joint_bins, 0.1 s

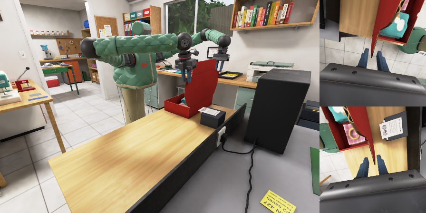R joints 110 52 -103 94 111 -84 -48, 825 -305 273, 0 21 -98, 100 -2 0, 24. L joints 118 35 -116 93 120 -71 -42, 834 117 273, -1 -21 -98, -100 2 0, 24. Torso joints 576. Base. Camera 1289 -1026 468, -63 67 -39, 73 68 -2

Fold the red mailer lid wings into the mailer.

127 128 128 129 127 129 128 56 127 128 128 128 127 129 129 56 128 128 128 128
